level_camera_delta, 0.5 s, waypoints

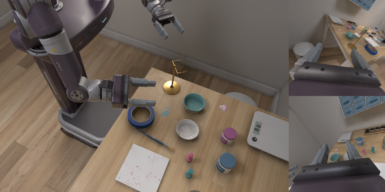R 21 593 430, 99 10 0, -2 24 -97, 56. L 138 742 895, 52 29 -80, -79 -19 -58, 94. Camera 1610, 0 82 58, 100 0 0

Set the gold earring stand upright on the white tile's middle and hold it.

R514547562530491555500 L500500500
